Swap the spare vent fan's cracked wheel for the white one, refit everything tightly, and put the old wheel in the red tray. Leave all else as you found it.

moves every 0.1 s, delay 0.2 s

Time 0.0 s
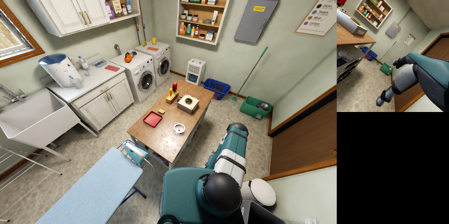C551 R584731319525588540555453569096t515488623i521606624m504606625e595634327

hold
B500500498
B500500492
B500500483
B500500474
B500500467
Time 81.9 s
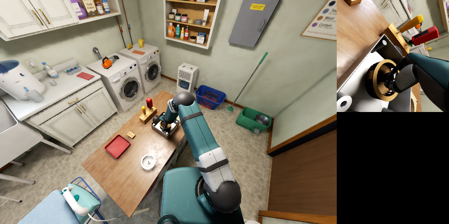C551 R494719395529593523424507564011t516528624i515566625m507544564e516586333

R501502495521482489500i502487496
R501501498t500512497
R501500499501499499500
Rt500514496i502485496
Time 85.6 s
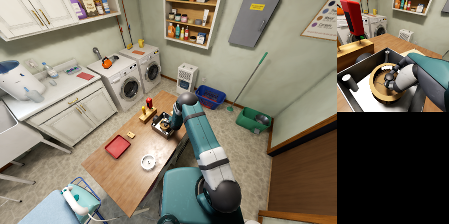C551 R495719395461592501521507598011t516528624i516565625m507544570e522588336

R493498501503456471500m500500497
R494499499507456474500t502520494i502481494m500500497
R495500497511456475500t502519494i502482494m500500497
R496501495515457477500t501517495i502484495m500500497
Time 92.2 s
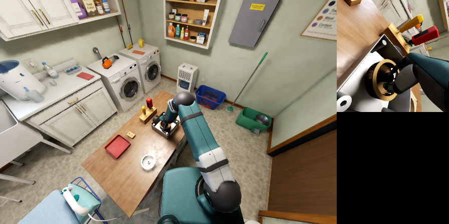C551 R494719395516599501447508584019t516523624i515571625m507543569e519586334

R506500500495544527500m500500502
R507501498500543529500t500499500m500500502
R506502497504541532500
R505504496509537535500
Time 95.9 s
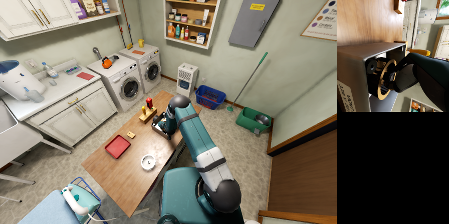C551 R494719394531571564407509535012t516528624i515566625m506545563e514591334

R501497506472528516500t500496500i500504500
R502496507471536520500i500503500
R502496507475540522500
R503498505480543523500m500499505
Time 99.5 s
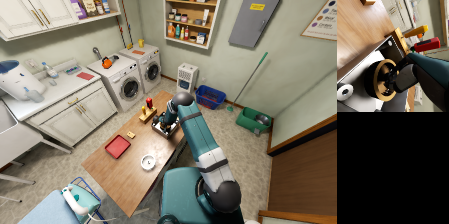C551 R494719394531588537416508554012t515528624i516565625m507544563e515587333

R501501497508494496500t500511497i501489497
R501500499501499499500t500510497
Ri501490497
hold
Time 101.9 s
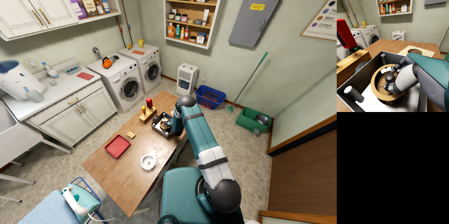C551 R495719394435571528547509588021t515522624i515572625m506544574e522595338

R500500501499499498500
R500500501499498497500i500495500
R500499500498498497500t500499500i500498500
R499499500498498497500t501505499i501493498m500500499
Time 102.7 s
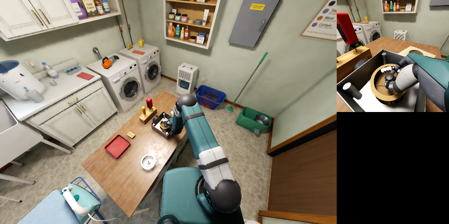C551 R495719394446583515537507593011t515528624i515565625m506544572e522590337

R494497503496460468500i504479493m500500497
R494498502500458471500t502520494m500500497
R494498500504456473500t501519494i503480493m500500497
R494499498509456475500t501517495i502482494m500500497
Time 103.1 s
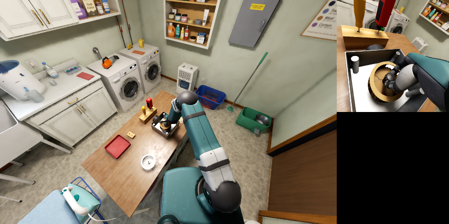C551 R495719395490599491484508598011t515528624i516565625m506544568e521586335

R495500496513457476500t501516496i502484495m500500497
R496500494518457477500t501514496i502486496m500500497
R498501493523459478500t501512497i502487497
R499503493528463480500t501511497i502488497m500501498
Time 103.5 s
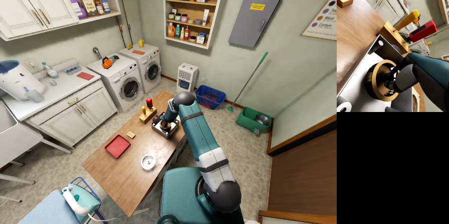C551 R494719395526595517428508569011t515528624i515565625m506544565e517586333

R500504492531469482500t500510497i502489497
R501502495520482489500t500508498i502491498
R501501498507494496500t499507498i501493498
Rt500508498i501492498
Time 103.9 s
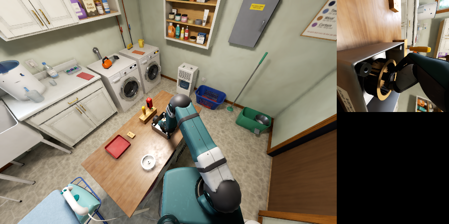C551 R494719394531572563407509536013t516528624i515566625m506545563e514590334

R501500499500500500500i501491498
Rt500507498i501492498
R500499500499501500500t500502500i501497500
R500499500495504502500t500499500i500501500
R501498503483515509500t500497500i500503500
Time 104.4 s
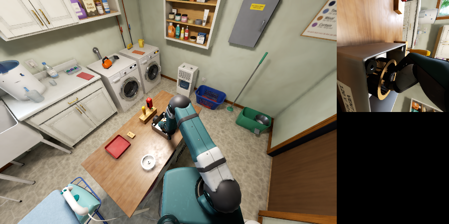C551 R494719394531571563407509535013t516528624i515566625m506545563e514591334

R501497506472527516500t500496500i500504500
R501496508471536520500
R502496507475541522500
R503498505480543523500i500501500m500499505
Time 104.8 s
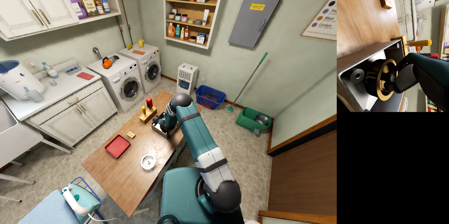C551 R494719394530590531419507558018t516524624i515570626m506545563e517586333

R504499503485544524500t500499500i500501500m500499506
R506500502490545526500m500500506
R506500501495545527500m500500506
R506501498499543529500m500500505
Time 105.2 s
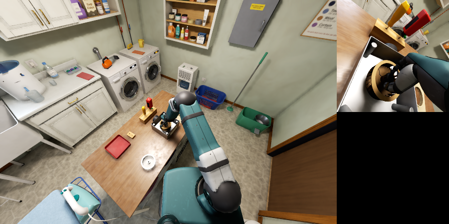C551 R494719395501600492469508595020t515523624i515571626m506544567e521586335

R506502497504541532500m500499504
R506504496509537535500m500500502
R506505495513531535500
R504503496509518523500m500500501
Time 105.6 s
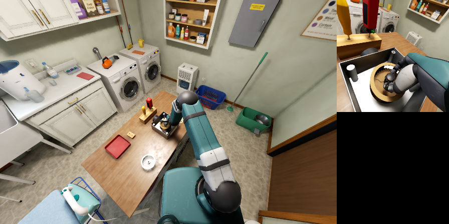C551 R495719395454588507529508595020t515522624i515572626m507543573e522589337

R502501498504506509500
hold
hold
R500500501499499499500t500504501i500494500
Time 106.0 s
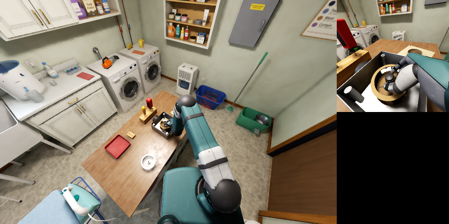C551 R495719394435571528547509588020t515522624i515572626m507543574e522595338

R500499501499498497500
R500499500499498497500t500505500
R500500500498498497500t500505499i501495499
R499500500498498497500t500502499i500498499
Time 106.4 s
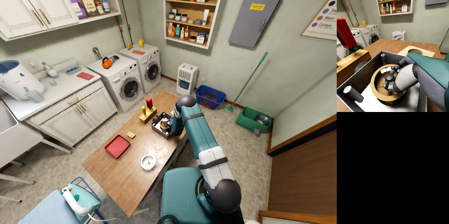C551 R495719394437573526546508588015t516525625i515567626m507543574e523594338

R499499501498496495500
R497498503494485482500t499501500
R495496505490473470500t500505499i501495499
R495496504491465467500t501513497i502488497m500500497
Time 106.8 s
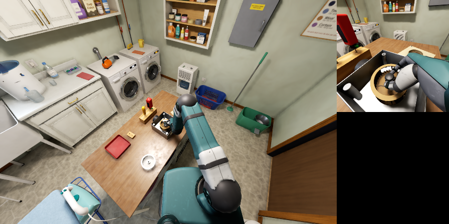C551 R495719394440577522543508590013t516527624i515567625m507543574e522593338

R495497503495460468500t502520494i503481494
R494497501501458471500t501520494i502481494m500500497
R494498499505456473500t500518495i502483495m500500497
R495499498509456475500t500516495i502484495m500500497
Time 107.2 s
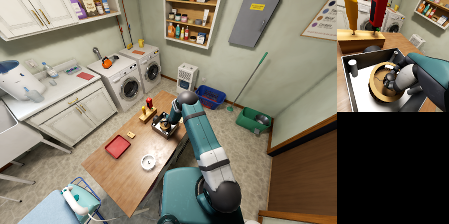C551 R495719395485598491491508599011t516528624i516565625m507543572e521586335

R495499496513457476500t500514496i502486496m500500497
R496500495518458477500t500511497i502489497m500500497
R498501494523459478500t500509498i502490498m500500497
R499503493528463479500t499508498i501492498m500500497
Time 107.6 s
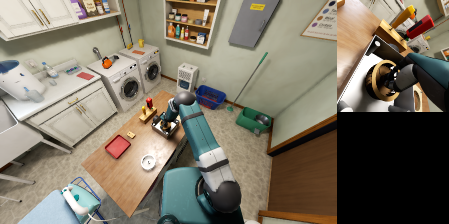C551 R494719395523597511434508575011t516528624i515566625m507544568e517586333

R500504492530469482500i501492498m500500497
R500502495521482489500t499507498i501493498
R501500498508494496500t499506499i501494499m500501499
Rt499505499i501495499
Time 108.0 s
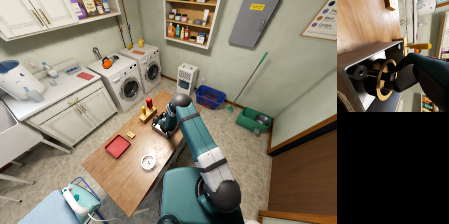C551 R494719394531573561407508537012t516528624i515566625m507544564e514590334

Rt499507498i501493498
R500500500t499505499i501494499
Rt500502500i500498500
Rt500499500i500501500
Rt500497500i500503500
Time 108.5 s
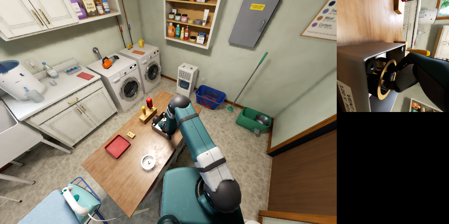C551 R494719394531571564407509535014t516527625i515567626m507545564e514591334

Rt500495500i500505500
hold
Rm500499503
Rt499499500m500500506
R500498500
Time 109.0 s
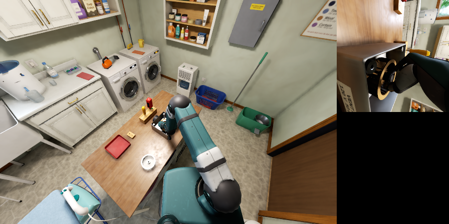C551 R494719394531571564407509535020t516523625i515572626m507545564e514591334

R500491500m499500506
R500484500m499499505
R500482500m500500502
R501484499i500499500m500500502
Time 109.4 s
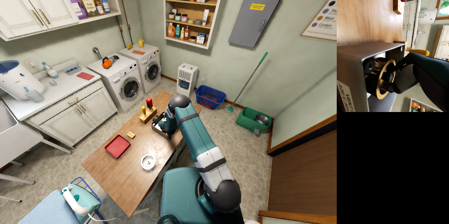C551 R494716394531571564407509535021t515522625i515572626m506544571e514587333

R501491500
hold
hold
hold
